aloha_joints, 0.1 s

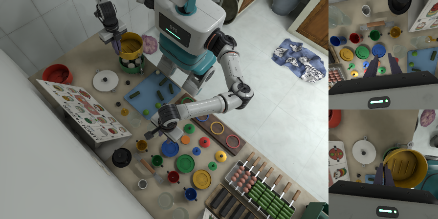R joints 115 48 -92 117 113 -97 -15, 370 -185 180, -1 0 -100, -100 8 1, 5. L joints 109 45 -97 73 -79 100 29, 540 320 178, 0 0 -100, 0 -100 0, 36. Torso joints 278. Base. Camera 750 466 1045, -32 -26 -91, -69 73 4
[1.907, 0.779, -1.687, 1.276, -1.375, 1.752, 0.502, 0.28, 2.004, 0.836, -1.608, 2.037, 1.969, -1.693, -0.266, 0.04, 0.278, 0.000, 0.000, 0.000]

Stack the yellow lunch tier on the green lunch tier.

[1.907, 0.778, -1.687, 1.275, -1.375, 1.752, 0.502, 0.28, 1.982, 0.841, -1.618, 2.049, 1.947, -1.675, -0.264, 0.00, 0.278, 0.000, 0.000, 0.000]
